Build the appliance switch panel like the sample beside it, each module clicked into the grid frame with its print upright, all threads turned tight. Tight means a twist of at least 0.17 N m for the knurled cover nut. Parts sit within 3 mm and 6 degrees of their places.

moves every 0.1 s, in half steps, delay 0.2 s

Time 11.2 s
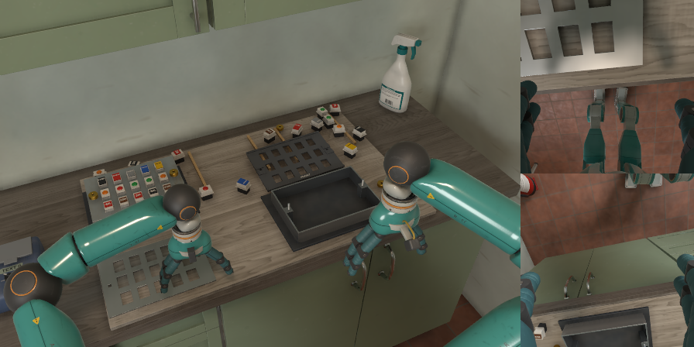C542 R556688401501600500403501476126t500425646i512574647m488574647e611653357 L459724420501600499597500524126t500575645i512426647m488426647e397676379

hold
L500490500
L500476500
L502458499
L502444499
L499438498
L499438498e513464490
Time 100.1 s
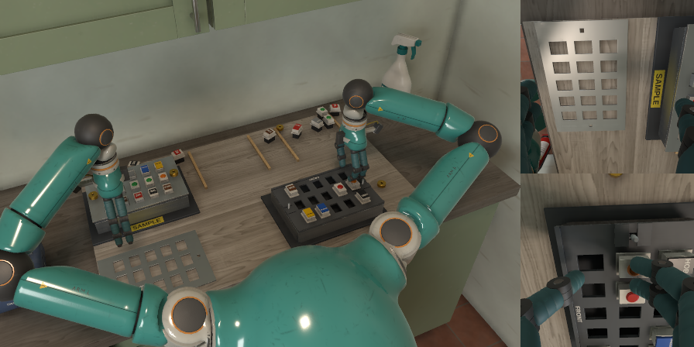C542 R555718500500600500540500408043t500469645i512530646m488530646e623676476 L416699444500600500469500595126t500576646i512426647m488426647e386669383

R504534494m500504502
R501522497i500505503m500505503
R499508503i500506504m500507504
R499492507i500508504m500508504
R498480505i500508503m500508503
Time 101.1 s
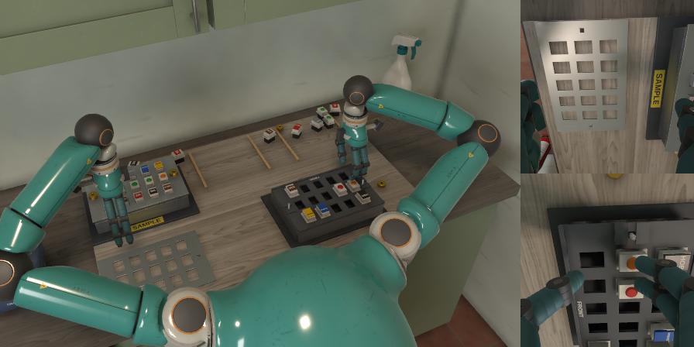C542 R555712500500600500540500408047t500469645i512533648m488533647e622675477 L417698444500600500469500595126t500576646i512426647m488426647e386669383

R499484498
hold
R500500500
hold
B500500499
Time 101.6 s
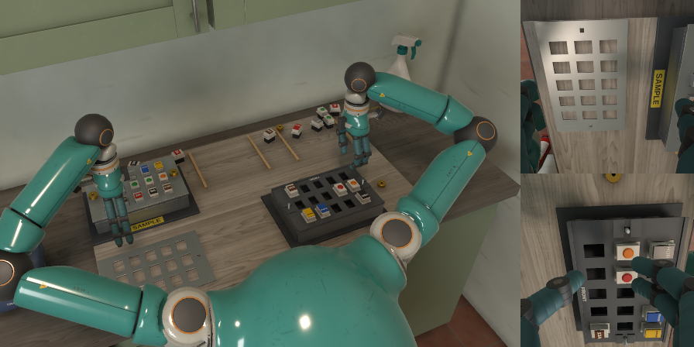C542 R555706500500600500540500408045t500469645i512530646m488531647e621674477 L416698444500600500469500595126t500576646i512426647m488426647e386669383

B500500492
B500499480
B500499465
B500498452
B500498441
B500497434
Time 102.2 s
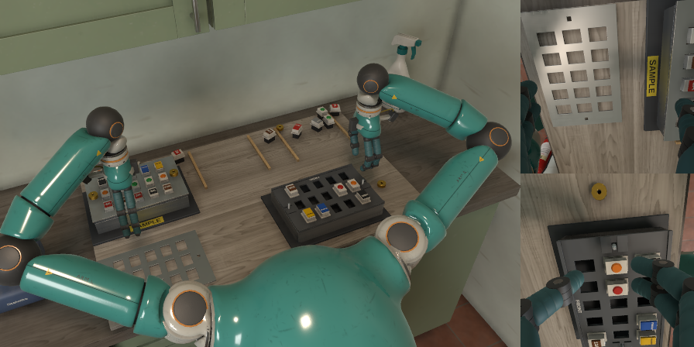C542 R564706497500600500533500406045t500469645i512530646m488531647e627674471 L422699452500600500477500597126t500576646i512426647m488426647e386669391

B500497429
B501497428
B501497430
B500497435
B500498444
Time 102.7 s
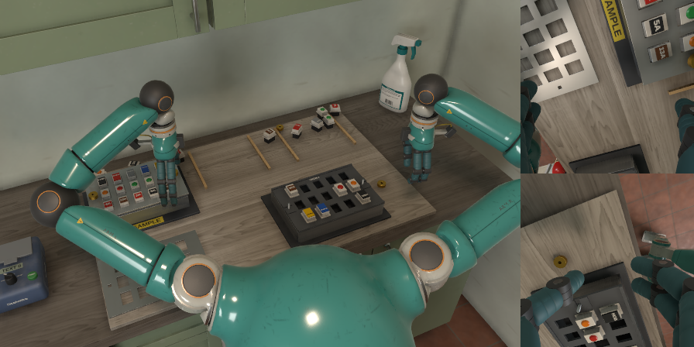C542 R594706483500600500508500400045t500469645i512530646m488531647e647674443 L445698476500600500502501600126t500576646i512426647m488426647e394669425

B500499455
B500499467
B500499482
hold
hold
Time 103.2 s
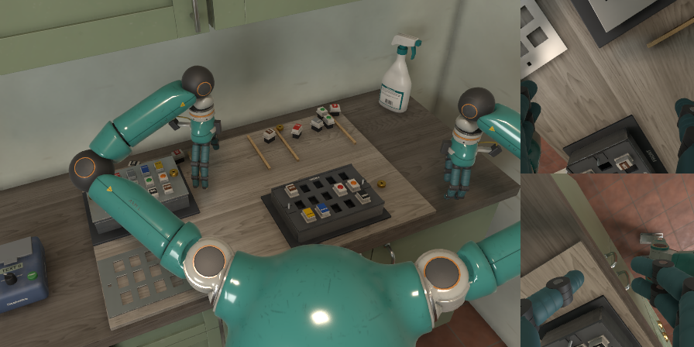C542 R612706469500600500490500401045t500469645i512530646m488531647e658674418 L464699488500600499520501598126t500576646i512426647m488426647e406669450

hold
hold
hold
L491504516
L477508535500504500500t500495500i500504500m500504500
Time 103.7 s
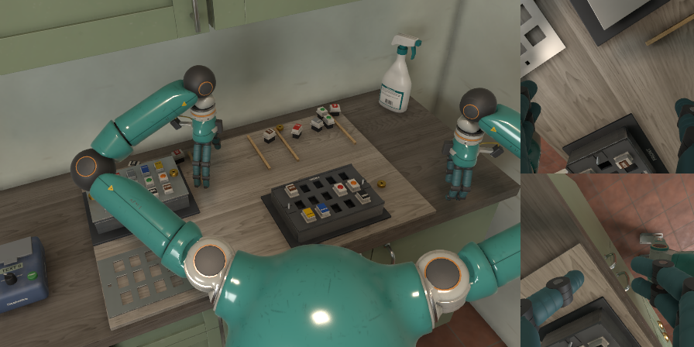C542 R612706469500600500490500401045t500469645i512530646m488531647e658674417 L464698488500600500520500598126t500576646i512426647m488426647e407669450

L466512555500516500500t500488500i500512500m500512500
L457514571500526500500
L450516580500534500500t500491499i500510499m500510499
L448518585500540500500t500493499i500509499m500510499
L448518585501544502500t500494499i500510499m500511499
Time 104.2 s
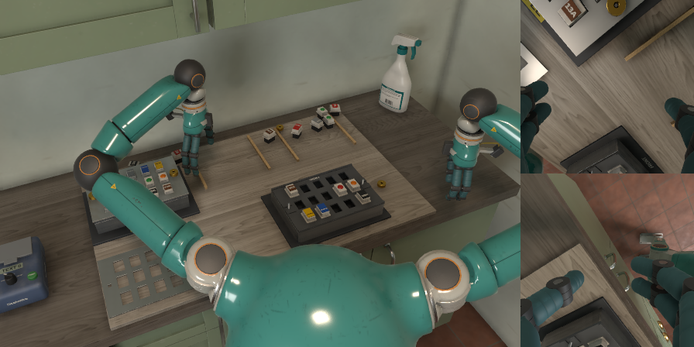C542 R612706469500600500490500401045t500469645i512530646m488531647e658674417 L456701502500600499534501594109t500564646i512437647m488438647e407671452

L448518585503546501500t500494500i500511500m500512500
L449518587502546499500t500493500i500512500m500513500e525502531
L449518587502546499500t500492500i500512500m500513500
L449518587503546501500t500492500i500512500m500512500
L451526582503544501500t500492500i500512500m500512500
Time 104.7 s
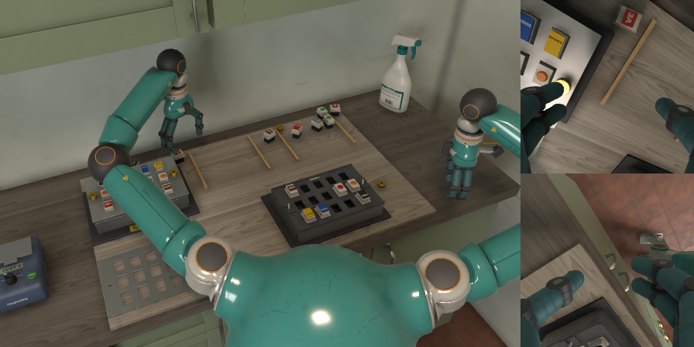C542 R612706469500600500490500401045t500469645i512530646m488531647e658674417 L440707528501600499572500569080t500553646i512455647m488457646e414674463

L464546562501538502500t500491500i500512500m500511500
L479562539501532502500t500491500i500506500m500505500
L490556517503522501500t500491500i500505500m500505500
L496540506502512499500t500488500i500504500
L500520500502506499500t500499500i500501500m500501500
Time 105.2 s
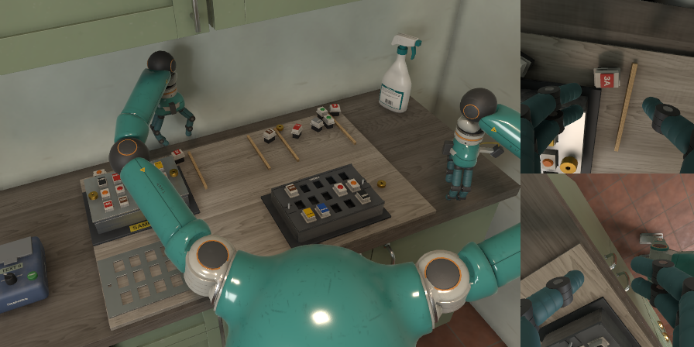C542 R612706469500600500490500401045t500469645i512530646m488531647e658674417 L431718542500600499590501544056t500542646i512468647m488469646e421678471

Lt500492499i500508499m500508499
Lt500496500i500501500m500501500
Lt500495500
L500500500500494500500t500497500i500502500m500502500
L500506500500464500500t500497500i500503500m500503500
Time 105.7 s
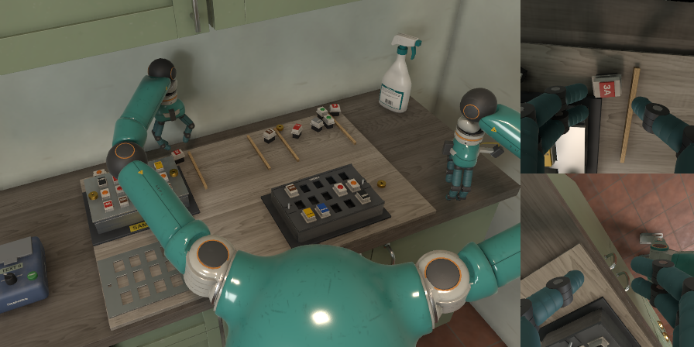C542 R612706469500600500490500401045t500469645i512530646m488531647e658674417 L431722542500600500592500540041t500531645i512473646m488473646e419680470

L501512502500430500500t500495500i500504500
L501514502500414500500t500495500
L501512502500412500500t500498500i500502500m500502500
L500510500500412500500t500493498i500506499m500506499e499494498
L500510500500412500500t500498500i500502500m500501500
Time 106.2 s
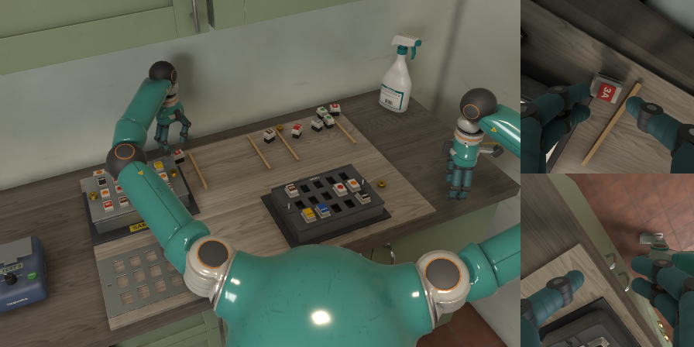C542 R612706469500600500490500401045t500469645i512530646m488531647e658674417 L431724542500600500560500580033t500526645i512476646m488476646e419681470

L500510500500412500500t500500501i500499500m500499500
L500514500500412500500t500502501m500497501
L500512500500412500500
L500514500500416500500
L500520500500444500500
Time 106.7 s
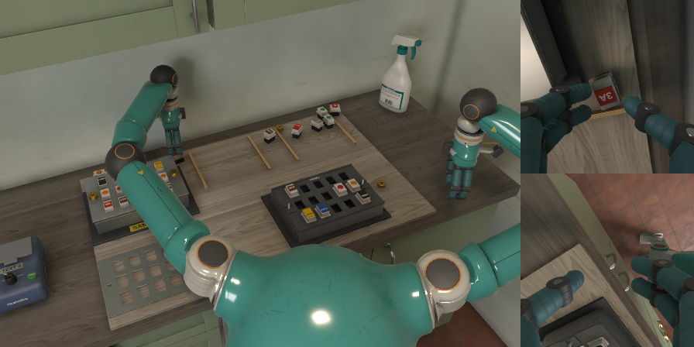C542 R612706469500600500490500401045t500469645i512530646m488531647e658674417 L431728542500600500473500596030t500524646i512477646m488477647e418681470

L500524500500476500500t500496500i500503500m500504500
L500516500t500489500i500511500m500511500
Lt500496499i500502500m500503499
L500500500t500498500i500501500m500503500
Lt500497499i500502499m500503499
